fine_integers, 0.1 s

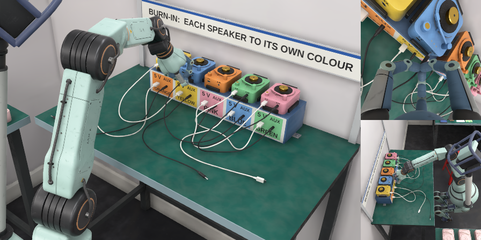R 597 86 123, 54 -13 -83, 17 -95 26, 0, tips 0 -9 132, 7 2 131, -6 6 133. Base. Camera -481 -704 828, 67 50 -54, 60 -80 1
59693,8582,12322,28045,3476,8009,41,0,-886,13168,664,210,13088,-614,629,13294,0,0,0

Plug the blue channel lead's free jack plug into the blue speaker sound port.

59929,8580,12342,28036,3477,8019,0,0,-582,12966,266,109,12884,-211,133,12890,-5,0,0
